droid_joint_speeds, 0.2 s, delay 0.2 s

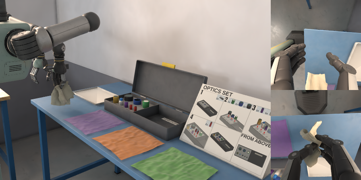R joints 106 4 -104 115 -71 10 111, 369 42 150, -1 0 -100, 1 100 0, 0, tips 0 -5 142, 23 6 145, 0 12 147, -23 6 145. L joints 112 61 -117 139 -77 2 -18, 359 271 141, 0 0 -100, 100 -5 0, 58, tips 0 39 145, 23 -37 146, 0 -37 147, -23 -37 147. Torso joints 790. Base. Camera -426 -1441 647, 66 69 -30, 73 -69 2

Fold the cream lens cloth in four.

[0.00, 0.00, 0.00, 0.00, 0.00, 0.00, 0.00, 1.00, 0.000, 0.000, 0.000, 0.000, -0.008, -0.004, 0.000, 0.000, 0.000, 0.000, 0.000, 0.000, 0.00, 0.00, 0.00, 0.00, 0.00, 0.00, 0.00, 0.53, 0.000, 0.000, 0.000, 0.000, 0.000, 0.000, 0.000, 0.000, 0.000, 0.000, 0.000, 0.000, 0.000, 0.000, 0.000, 0.00]
